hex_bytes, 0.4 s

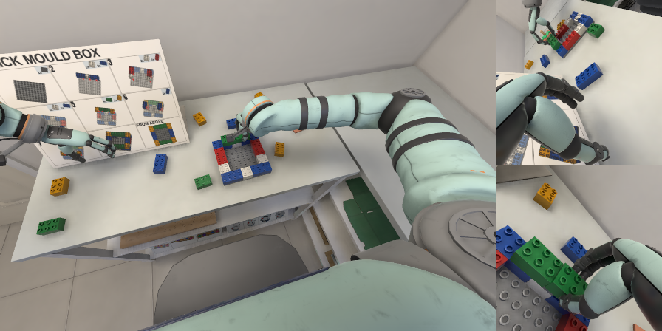R 1 480 385, -1 100 0, -30 -1 96, 25, tips 13 21 104, 20 59 105, 6 59 105. L -404 443 265, 0 100 0, -95 0 -30, 62, tips 13 -2 104, 20 -77 105, 5 -77 105. Base. Head -15 53. Camera 529, 4 87 48, 100 -4 0

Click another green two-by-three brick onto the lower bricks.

807801842800800800DD68008008008008008008008008008008008008008008003A5800800800800800800800800800800800800800800
